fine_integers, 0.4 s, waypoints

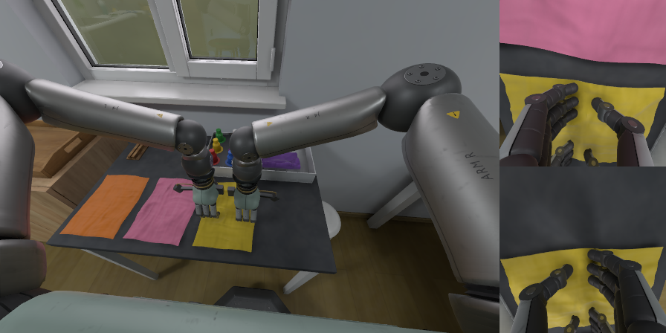R 412 39 19, -3 0 -100, -100 1 3, 21, tips 0 -24 146, 23 16 146, 0 14 147, -23 14 147. L 415 165 20, -3 0 -100, 100 0 -3, 19, tips 0 23 146, 23 -16 147, 0 -14 147, -23 -14 147. Base. Head 5 48. Camera 133 8 569, 66 6 -75, 9 -100 0
41160,3918,1938,22021,-22145,-271,2060,0,-2422,14553,2303,1642,14649,0,1408,14705,-2303,1425,14698,41530,16477,1974,-22101,-22037,273,1894,0,2273,14606,2303,-1601,14680,0,-1391,14710,-2303,-1410,14717,0,0,0,857,8381

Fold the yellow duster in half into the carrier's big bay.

40942,3961,1866,21995,-22089,-333,1187,0,-2343,14441,2303,872,14654,0,642,14690,-2303,662,14683,41319,16544,1862,-22074,-21974,373,984,0,2178,14557,2303,-729,14585,0,-463,14620,-2303,-382,14626,-10,-1,-4,854,8381
